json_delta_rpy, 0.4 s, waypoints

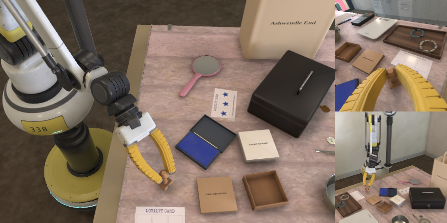R 483 394 69, 69 41 -60, 51 -86 0, 20. Camera 789 372 739, -60 7 -79, 14 99 -2

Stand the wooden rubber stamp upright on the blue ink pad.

{"arm": {"position": {"x": -40.3, "y": 47.1, "z": 41.0}, "rotation": {"roll": 0.3, "pitch": -0.6, "yaw": 6.4}, "grip": 0.15}}
